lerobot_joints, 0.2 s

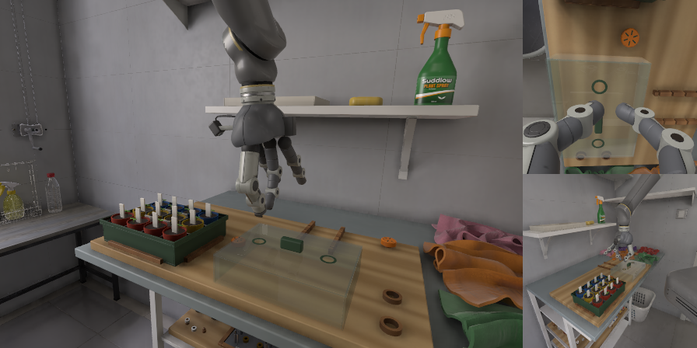R joints 9 24 32 116 -35 47 -12, 531 153 150, 9 -1 -100, 79 61 7, 13, tips 0 -19 175, 30 123 159, 0 17 178, -30 124 157. Torso joints 752. Base. Camera 326 -269 294, 42 89 -19, 91 -42 3
{"j1.pos": 8.6, "j2.pos": 23.8, "j3.pos": 32.4, "j4.pos": 116.2, "j5.pos": -35.4, "j6.pos": 47.3, "j7.pos": -11.9, "grip.pos": 9, "thumb_x.pos": 0.0, "thumb_y.pos": -19.1, "thumb_z.pos": 175.5, "index_x.pos": 30.3, "index_y.pos": 122.8, "index_z.pos": 158.8, "middle_x.pos": 0.0, "middle_y.pos": 17.3, "middle_z.pos": 178.0, "ring_x.pos": -30.3, "ring_y.pos": 124.4, "ring_z.pos": 156.8, "t1.pos": 752.1, "forward.pos": 0.0, "left.pos": 0.0, "turn_left.pos": 0.0}

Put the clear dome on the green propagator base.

{"j1.pos": 15.2, "j2.pos": 26.4, "j3.pos": 32.6, "j4.pos": 113.0, "j5.pos": -32.8, "j6.pos": 49.6, "j7.pos": -22.1, "grip.pos": 9, "thumb_x.pos": 0.0, "thumb_y.pos": -18.8, "thumb_z.pos": 175.4, "index_x.pos": 30.3, "index_y.pos": 124.8, "index_z.pos": 156.8, "middle_x.pos": 0.0, "middle_y.pos": 17.0, "middle_z.pos": 178.0, "ring_x.pos": -30.3, "ring_y.pos": 124.0, "ring_z.pos": 157.3, "t1.pos": 752.1, "forward.pos": -0.1, "left.pos": 0.0, "turn_left.pos": 0.0}
